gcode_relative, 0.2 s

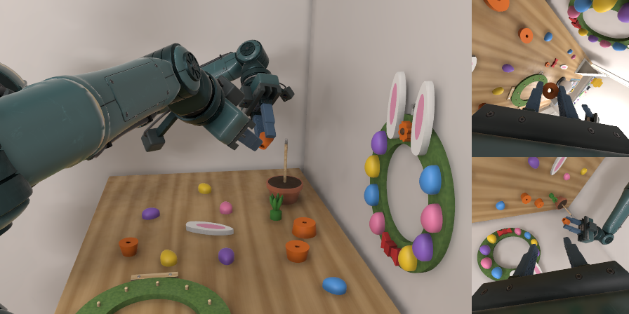R 484 -115 1120, 60 59 -54, -44 81 39, 51. L 591 63 1050, -9 -73 -67, 16 -68 72, 29. Base. Camera 291 -760 1317, 26 91 -33, 96 -28 0

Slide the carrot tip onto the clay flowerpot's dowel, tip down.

T1 G91 G1 X-4.2 Y-4.2 Z4.2
T2 G91 G1 X18.4 Y41.1 Z-8.8 A10.7 B-8.0 C1.5 S24.0
